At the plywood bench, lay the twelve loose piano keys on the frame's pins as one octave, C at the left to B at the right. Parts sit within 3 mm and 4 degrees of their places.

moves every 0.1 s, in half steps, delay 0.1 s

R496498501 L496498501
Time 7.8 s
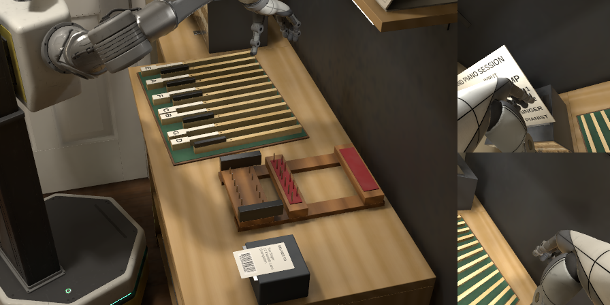C538 R527715632500600500579500561104t509490633i525612635m507613635r489613631e444669554 L484705733500600500421500439104t509510633i525388635m506387635r489387631e400670779

B499498499
B498492495
B496484491
B493476486
B490469482
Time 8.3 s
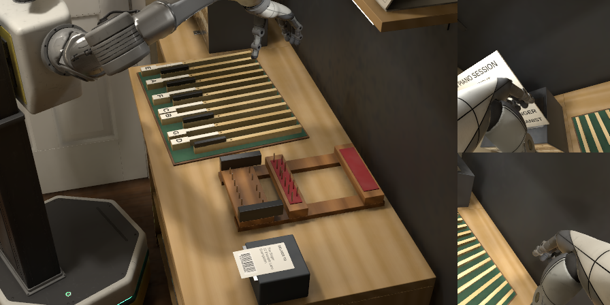C538 R528715622500600500581500559104t509490633i525612635m507613635r489613631e443669546 L488705724500600500419500441104t509510633i525388635m506387635r489387631e405670772

R498498494 B488462478
B487457474
B485451470
B483447468
B482443466
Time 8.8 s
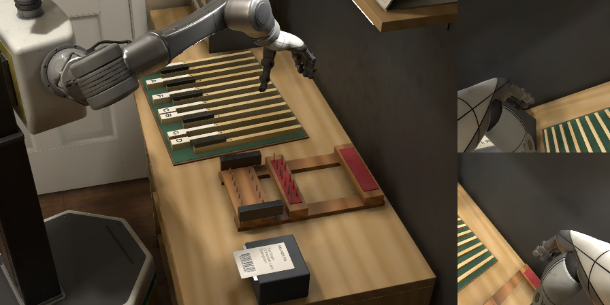C538 R532715580500600500586500550104t509490633i525612635m507613635r489613631e439669513 L502705685500600500414500449104t509510633i525388635m506387635r489387631e425670742

B481439464
B480438463
B480438463
B480439463
L496498505 B480439463
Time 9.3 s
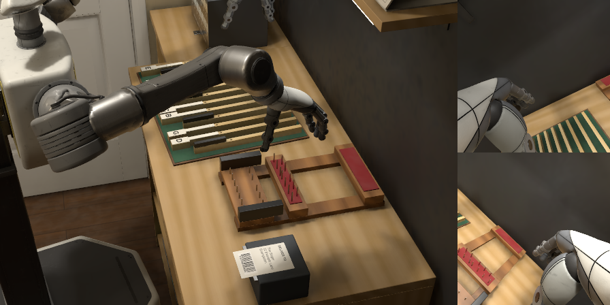C538 R529715522500600500593500538104t509490633i525612635m507613635r489613631e428669469 L514705630500600500408500462104t509510633i525388635m506387635r489387631e446670698

B482442465
B483445467
B484449470
B486455473
B488461476
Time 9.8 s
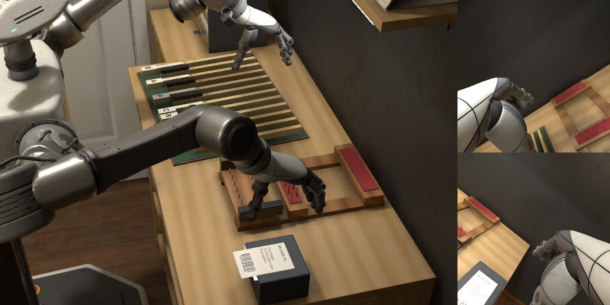C538 R521715473500600500596500526104t509490633i525612635m507613635r489613631e414669433 L519705582500600500404500473104t509510633i525388635m506387635r489387631e459670658

B490467480
B492474485
B494482489
B497489494
hold
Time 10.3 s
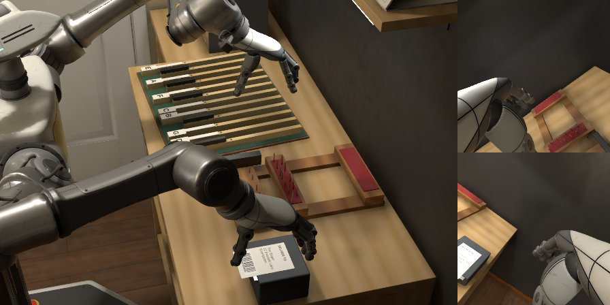C538 R515715452500600501598500521104t509490633i525612635m507613635r489613631e407670417 L519705561500600500402500479104t509510633i525388635m506387635r489387631e463670640

hold
hold
hold
hold
L497498500
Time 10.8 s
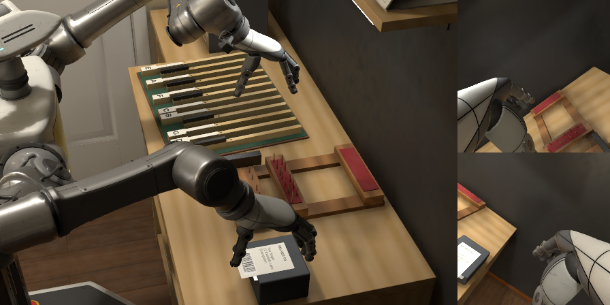C538 R515715452500600500598500521104t509490633i525612635m507613635r489613631e407669417 L519705561500600500402500479104t509510633i525388635m506387635r489387631e464670639

Lr500505501
Lr499529498
Li501500500r499563474
Lr501562447
Lr504536447
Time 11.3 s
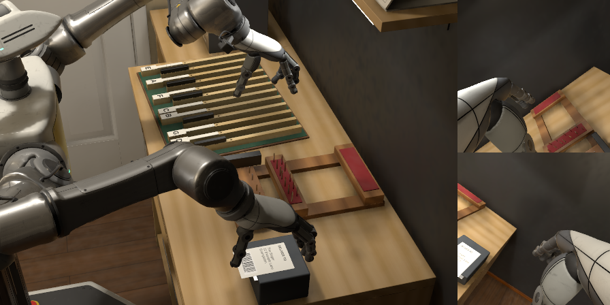C538 R515715452500600500598500521104t509490633i525612635m507613635r489613631e407669417 L519705561500600500402500479104t509510633i526388635m506387635r487448607e463670640

Lr503509468
Lr500502491
Lr500500494
L497502505500502500500t501495501i500503501m500503500
L495508512500506500500t501492501i500507501m500506500
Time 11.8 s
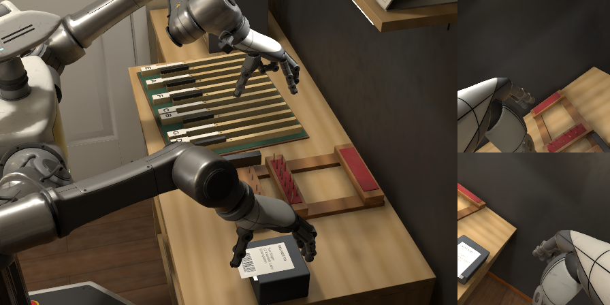C538 R515715452500600500598500521104t509490633i525612635m507613635r489613631e407669417 L519705562500600500402500479104t509509633i526388635m506388635r489457572e463670640

L492518525500514500500t502490500i500510500m500509500
L489530540500526500500t502490500i500510500m500511500
L487540553500532500500t502490500i500509499m500511500
L486546558497534500500t502490500i500509500m500511500
L486548558497536500500t502489500i500510500m500511500
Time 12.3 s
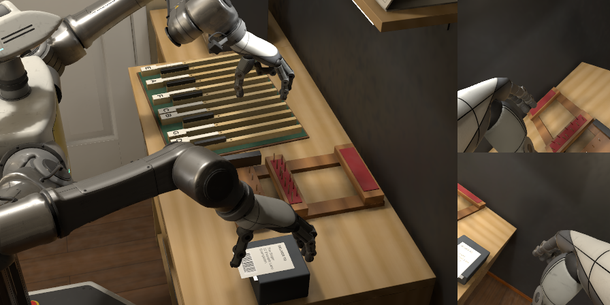C538 R515715452500600500598500521104t509490633i525612635m507613635r489613631e407669417 L517714572500600500400500503073t511493634i526404635m506404635r489456571e461679657

L486548558500538500500t502489500i500511500m500511500
L486546558500536500500t502490500i500511500m500511500
L486548558498536501500t502491500i500511500m500511500
L486548558498536501500t501491500i500511500m500511500
L486548558498536501500t501491500i500511500m500511500e456538560
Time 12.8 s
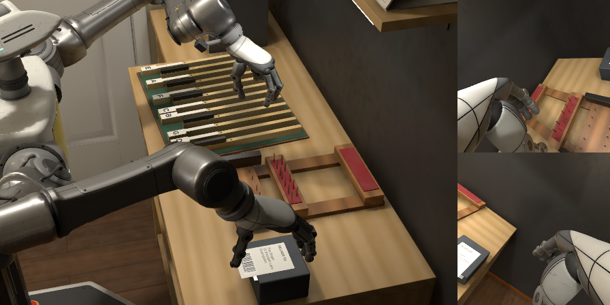C538 R515715452500600500598500521104t509490633i525612635m507613635r489613631e407669417 L514728588501600500407501538041t514478634i526421636m506421635r489456571e451694677

L486548558500536500500t501491500i500511500m500511500
L488548560500536500500t501491500i500506500m500505500
L486546558498536501500t500498500i500505500m500505500
L486548558498538501500t500497500
L486550558500538500500t500500499m500501500
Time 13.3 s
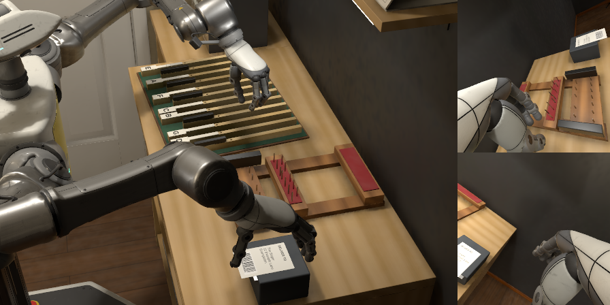C538 R515715452500600500598500521104t509490633i525612635m507613635r489613631e407669417 L511742604500600500426501567021t515469634i526432636m506432635r489456571e439703691

L486554558500536500500t501491498i499505498m500504498r500500499
L486558558501536502500t500499500i500501500m501500500r500500501
L486564558501536502500t500499500i500501499m500502499r500500501
L488568557500536500500t500494498i500503499m500504499r500500498
L487572556500536500500t500501501i500498501m500499501r500501500
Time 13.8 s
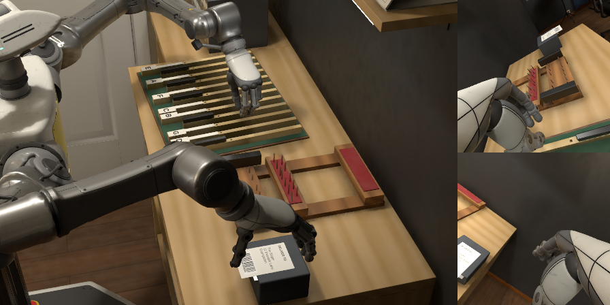C538 R515715452500600500598500521104t509490633i525612635m507613635r489613631e407669417 L508759619500600500454500589014t516465633i525435634m507435634r489456571e430712698

L489566549500532500500t500498500i500501500m500501500r500500499
L493548535500522500500t499504502i500497501m500497501r500500501
L494528521501514502500
Lr500500501
L497500503
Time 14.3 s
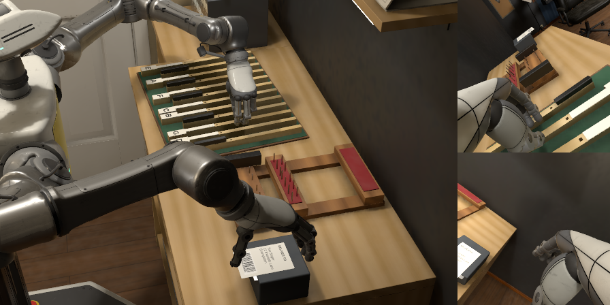C538 R515715452500600500598500521104t509490633i525612635m507613635r489613631e407669417 L506770627500600499471500596016t516466634i525433635m507433635r489457571e428719699

hold
hold
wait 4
L499510498
L499524496e504506499
L499530496
